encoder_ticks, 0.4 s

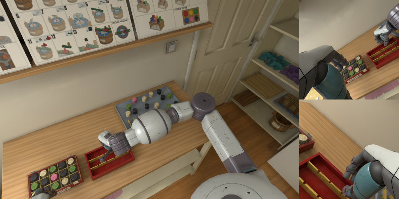R joints 132 13 -95 105 55 -80 84, 708 204 91, 8 0 -100, 97 22 7, 17, tips 21 39 153, 34 76 154, 9 77 154. L joints 98 115 -28 133 108 -76 30, 425 451 331, 0 -2 -100, -100 -1 0, 119, tips 21 14 152, 30 -130 154, 6 -130 154. Torso joints 324. Base. Camera 199 222 1024, 58 -32 -75, -47 -88 1
3546,2195,969,3246,2673,1139,3005,17,21,39,153,34,76,154,9,77,154,3165,3354,1733,3556,3276,1180,2386,119,21,14,152,30,-130,154,6,-130,154,324,0,0,2048

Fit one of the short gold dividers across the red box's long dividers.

3533,2295,984,3256,2729,1301,2747,17,21,39,153,34,77,154,9,76,154,3164,3354,1735,3556,3276,1179,2386,119,21,14,152,30,-130,154,6,-130,154,323,0,0,2048
